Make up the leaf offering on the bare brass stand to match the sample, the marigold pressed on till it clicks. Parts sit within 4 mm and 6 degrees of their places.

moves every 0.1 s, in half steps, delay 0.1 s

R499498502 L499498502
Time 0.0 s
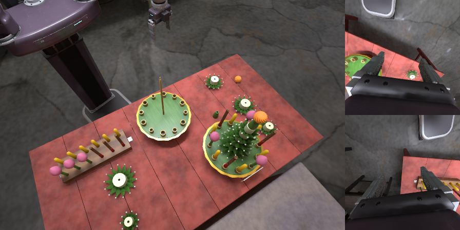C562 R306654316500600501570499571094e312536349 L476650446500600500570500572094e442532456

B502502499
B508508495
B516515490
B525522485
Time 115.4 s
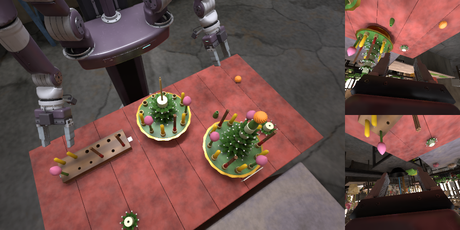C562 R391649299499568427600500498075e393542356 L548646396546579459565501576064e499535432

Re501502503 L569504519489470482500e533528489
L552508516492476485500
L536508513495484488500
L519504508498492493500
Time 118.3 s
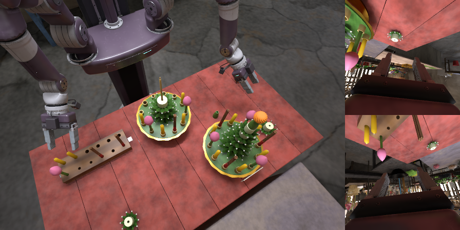C562 R392656299499568427600500498075e392549355 L585671377562568461553500585058e525567415

L562554435498504499500
L562554435498506499500
L560556435500508500500
L559556432500512500500
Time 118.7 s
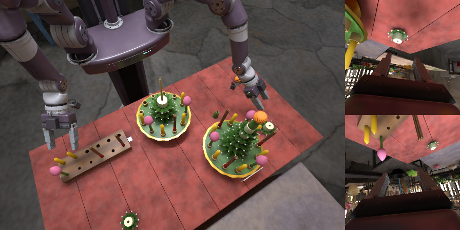C562 R391656299499568427600500498075e392549355 L599683362561568460555500584058e533584407

L556556434498514499500
L553556439498516499500
L542550452501514498500
L528540471501508498500
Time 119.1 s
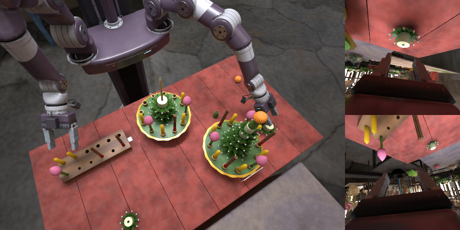C562 R392656299499568427600500498075e392549355 L613698346556569453564500577058e539606402

L515524484498504499500
L506510495498502499500
L500500500
hold
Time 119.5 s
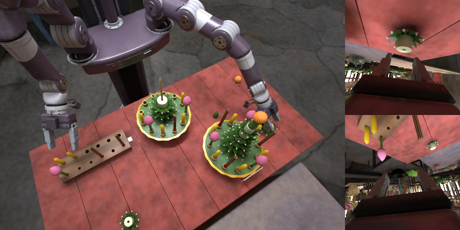C562 R391656299498568427600500498075e392549355 L616703343554568451566500575058e541617401

hold
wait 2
L496498501
hold
hold
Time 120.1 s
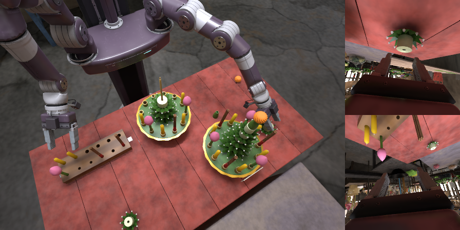C562 R391656299498568427600500498075e392549355 L616703343555568451566500575058e541617401

hold
hold
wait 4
L495514503
L495532503
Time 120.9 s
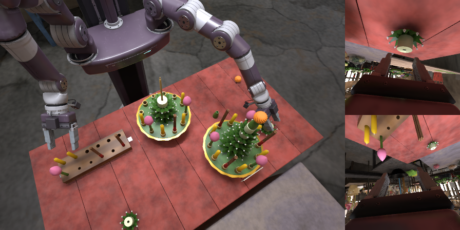C562 R391656299498568427600500498075e392549355 L616703343555568451566500575058e541617401

L497538503
L497530501
L497516501
hold
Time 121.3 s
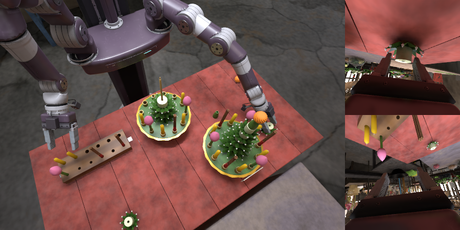C562 R392656299498568427600500498075e392549355 L615711343554568452566500575058e540625401

hold
L499498504500500500460
L499498504500500500460
L497498501500500500460
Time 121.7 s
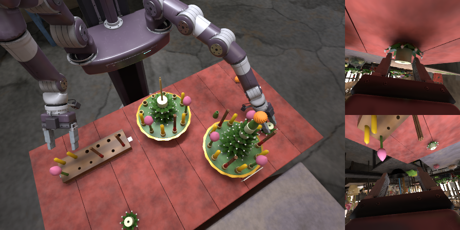C562 R391656299498568427600500498075e392549355 L616711343555568451566500575041e540626401

L497496501500500500490
L497492501501500498490
L497472501501500498490
L495448503
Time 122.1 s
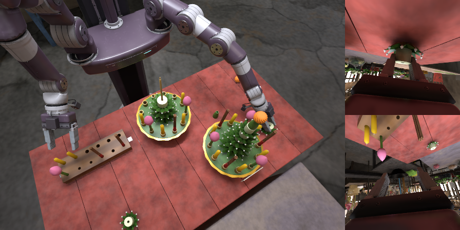C562 R392656299498568427600500498075e392549355 L616710343555568452566499575038e540625401

L490420505500502500500
L484402510
L476392516499502502500
L466396523499504502500
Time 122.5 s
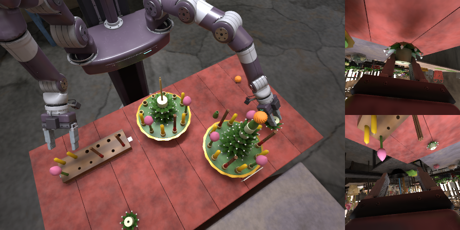C562 R392656299498568427600500498075e392549355 L614692344555568451567499574038e541608401

L458400529499506502500
L450406533502508501500
L442414538502510501500
L433420540501510503500
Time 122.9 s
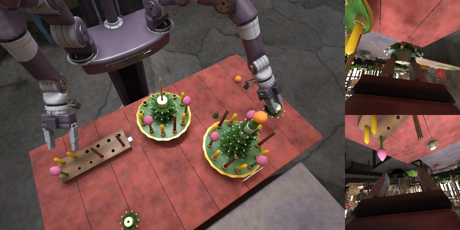C562 R391656299498568427600500498075e392549355 L605671350553567448570499571038e536583405

L426424536499508502500
L422424530499506502500
L420426523
L417426516
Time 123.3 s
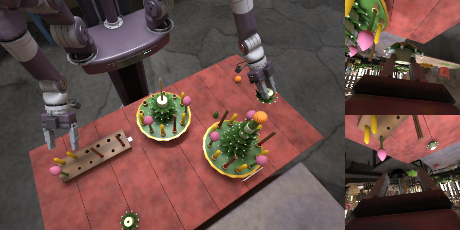C562 R391656299498568427600500498075e392549355 L590654358550568446574500568038e526563412

L415426509e430430522
L415428505e428436524
L414432500e425444527
L413434498e421452532
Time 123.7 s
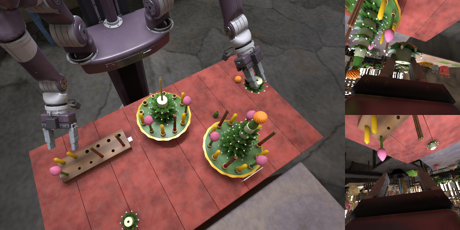C562 R391656299498568427600500498075e392549354 L574640359550568446574500568038e511547418

L409436497e419458538
L405440496502506501500e422464541
L401446494502512501500e429470545
L395452495499514502500e434474551
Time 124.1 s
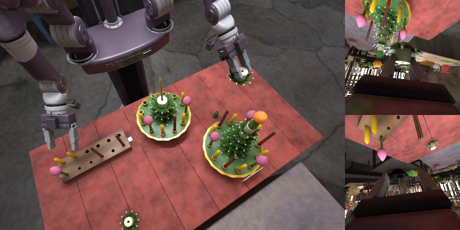C562 R391656299498568427600500498075e392549355 L553625359549568445575499566038e493538426

L390460495499518502500e442478551
L388464497499524502500
L386470496499528502500
L382476497499530502500
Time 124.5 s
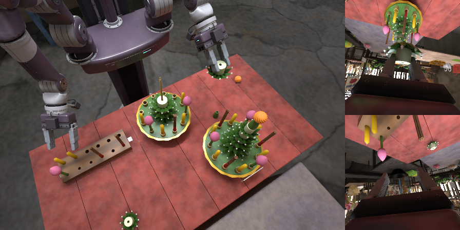C562 R391656299498568427600500498075e392549354 L530617358541568439584499554038e480533437

L382480497501532503500
L378482496502534501500
L378486496500536500500
L376490495499538502500
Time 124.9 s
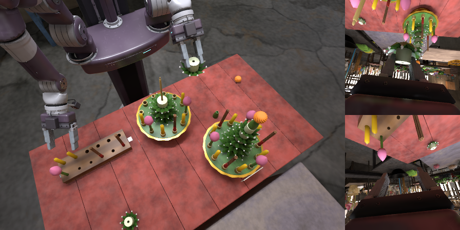C562 R391656299498568427600500498075e392549354 L509614358527568432593499536038e474531449

L379492492501536503500
L388494488501534503500
L412500481499526502500
L441504480499516502500
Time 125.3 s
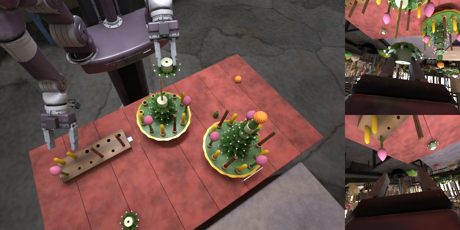C562 R391656299498568427600500498075e392549354 L486613356509568428599499512038e474531453

L468502488500508500500
L486498498500504500500
R501498503
hold
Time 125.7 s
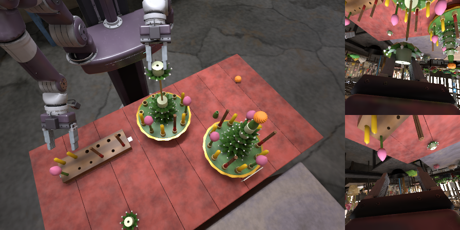C562 R391656299499568427600500498075e392549354 L478613353503568427600500504038e475531450

hold
hold
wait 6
L506506502
L510518503e500512494
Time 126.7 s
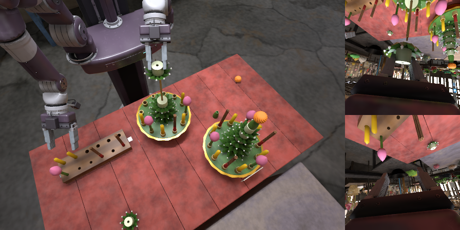C562 R391656299499568427600500498075e392549354 L478613353503568427600500504038e475531450

L508524502e500510487
L503524503e501504484
L501518503
L501516503
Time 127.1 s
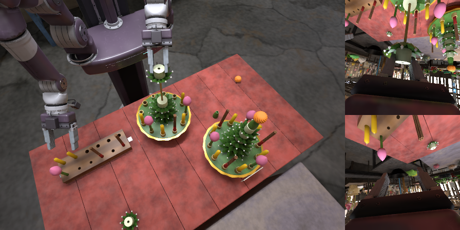C562 R391656299499568427600500498075e393549355 L479618353503568427600500504038e475532448

L501512503
L501510503
hold
L501502503
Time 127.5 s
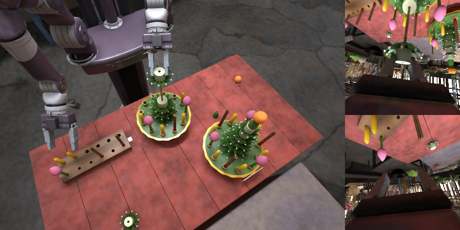C562 R391656299499568427600500498075e393549355 L479621353503568427600500504038e475532445

hold
hold
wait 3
L504498501
hold
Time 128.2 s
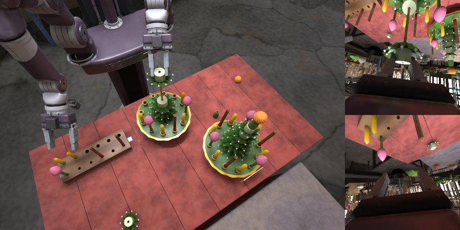C562 R391656299499568427600500498075e393549355 L479622353503568427600500504038e475532444

hold
L503520503
L503544503
L504564501500496500500
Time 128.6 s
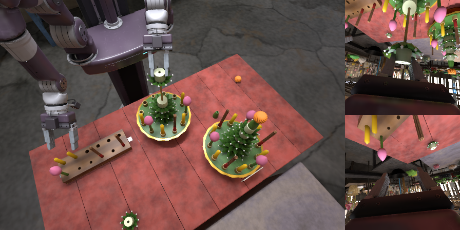C562 R391656299499568427600500498075e393549355 L479623353503568427600500504038e475532443

L504576499500494500500
L504580499500490500500
L504582501500486500500
L504576501500484500500
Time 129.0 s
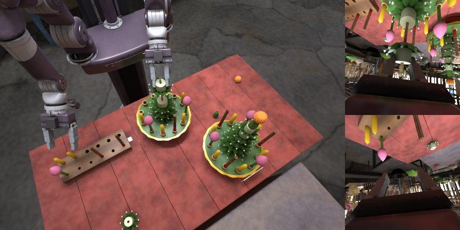C562 R391656300499568427600500498075e393549355 L479639353506568427600500509038e475537425

L504566501500486500500
L504548501
L504532501500498500500
L504514501
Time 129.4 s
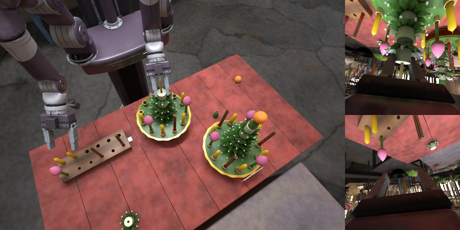C562 R391656299499568427600500498075e393549355 L479653354513568428598500518038e473546409

hold
hold
L504500501500500500520
hold
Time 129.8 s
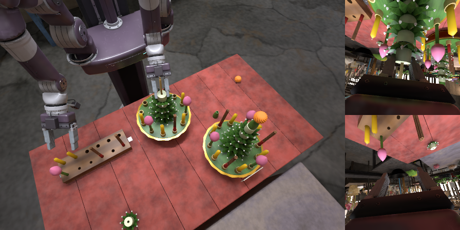C562 R391656299499568427600500498075e393549355 L479655354513568428598500518038e473547407

hold
hold
R502498501 L499494504
R512494489500494500500 L497480516
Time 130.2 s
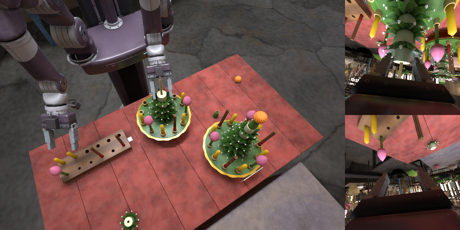C562 R391656299499568427600500498075e393549355 L480656353513568428598500518058e473548407

R527492475502488501476 L497466529500502500500e501472557
R544508459502486501500 L501464544502512501500
R556528446502484501500 L514472557506518500500
R561542437500486500500 L548486555510508501500
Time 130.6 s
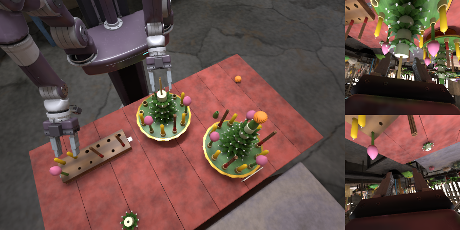C562 R397657293503569428600500505051e395550354 L479650359510569428599500514058e474543417

R562546435498488499500 L581502544512494502500
R562548435498490499500 L599506533510480501500
R561548437496492499500 L604506528508470500500
R561548437496494499500 L605504526508464500500
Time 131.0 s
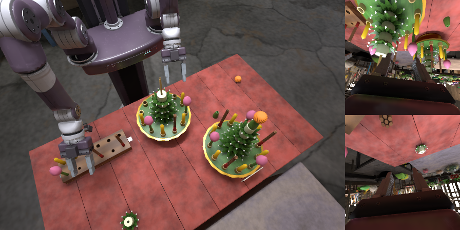C562 R411669277510569429599501514051e401561342 L497649369512574434598500519058e482539425

R559548437498492499500 L602502528506462500500
R557548438498492499500 L599500533503462499500
R557548438498492499500 L597498539501462498500
R558548436498492499500 L593496544501462498500
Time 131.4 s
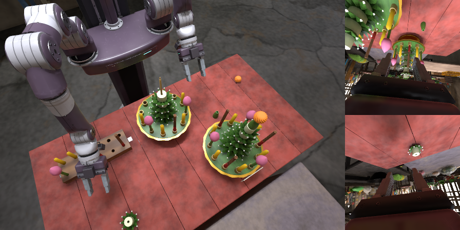C562 R424680263514568428598501520051e409575332 L518650375528576442590500544058e488539426

R558548436499490497500 L591494545499462497500
R555548438499490497500 L590494549495462494500
R555548438500492500500e511544485 L589492551495464494500e516510515
R552548441500492500500 L586492554496464492500
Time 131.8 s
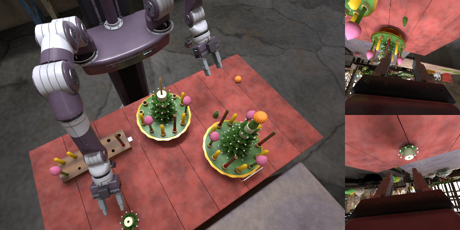C562 R437691248519568430597500526051e414592326 L538649384544574450575501566058e494540429

R546548447498492499500 L583490555494464492500
R533536462498494499500 L580492554494464492500
R522526477498496499500 L572496550496468492500
R509512490 L555502540498476493500
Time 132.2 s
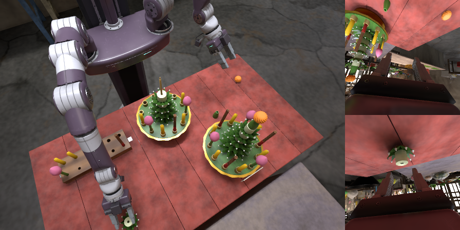C562 R446701237522569431595500531051e418608322 L555648395559570459556501583058e498542432

L537506528499482496500
L520504517
L506500508501496498500
hold
